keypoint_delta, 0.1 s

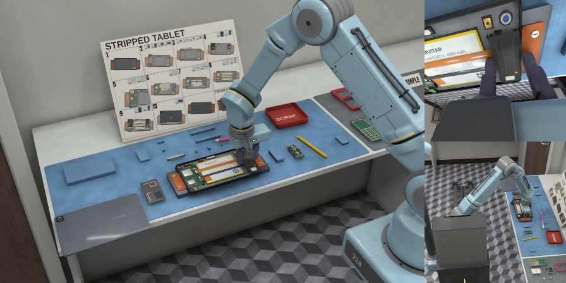R 65 843 1040, 2 100 1, 92 -2 39, 36. Base. Camera 877, -1 60 80, 100 2 0

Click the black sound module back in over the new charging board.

R500494499491500496511500505 B500500500
